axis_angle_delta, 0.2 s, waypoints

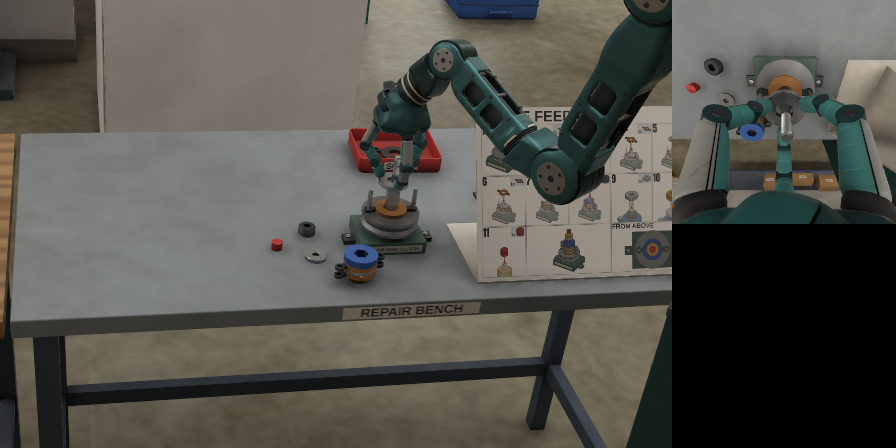R 478 -36 139, 0 0 -100, -96 -30 0, 38, tips 0 -25 151, 25 14 152, -24 14 152. Base. Camera -338 1473 1087, 44 -72 -53, -82 -57 9

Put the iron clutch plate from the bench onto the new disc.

position: -0.1 0.0 0.0; rotation: 0.00 0.00 1.00 1.5; gripper: 2.3; thumb: 0.0 2.2 -1.1; index: -3.1 -1.8 -1.9; middle: 3.0 -1.8 -1.9
base: 0.0 0.0 0.0
